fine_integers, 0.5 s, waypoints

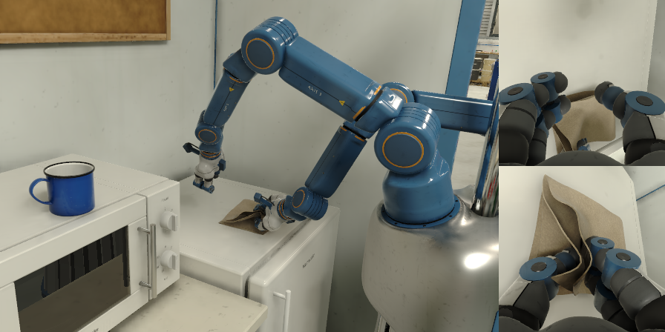R 419 338 887, 81 29 -50, 58 -53 62, 0, tips 0 -12 117, 15 11 121, -15 10 120. L 517 470 975, 52 -12 -85, 62 -63 47, 26, tips 0 25 116, 15 -23 117, -15 -24 117. Camera -715 722 1426, 91 -27 -31, -27 -96 5
41941,33776,88729,21303,13855,14226,0,0,-1194,11718,1483,1118,12067,-1490,980,12040,51723,47000,97509,24878,11279,6181,2601,0,2501,11567,1501,-2349,11708,-1504,-2371,11720

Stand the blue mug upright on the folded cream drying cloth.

42392,33427,89287,21299,13855,14215,2711,0,-2503,11590,1486,2425,11716,-1489,2429,11727,51713,46999,97492,24876,11279,6182,2596,0,2494,11571,1494,-2337,11711,-1470,-2434,11729
